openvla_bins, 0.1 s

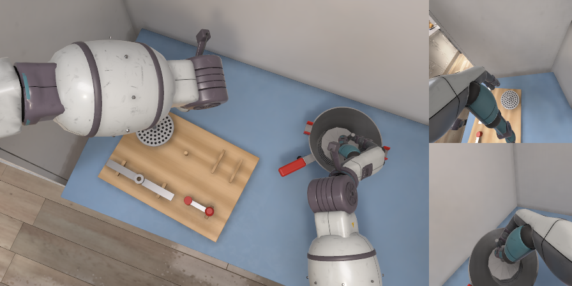R 358 -8 1026, -4 -44 90, 100 -2 4, 0, tips 21 43 153, 24 69 155, 9 56 79. L -97 -103 928, 18 7 98, 98 -7 -17, 119, tips 21 13 152, 30 -130 154, 6 -130 154. Base. Camera 1156, 0 -27 -96

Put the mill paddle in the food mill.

128 128 130 128 128 128 1 128 128 128 128 128 128 128 128 128 128 128 128 128 128 128 255 128 128 128 128 128 128 128 128 128 128 128 128
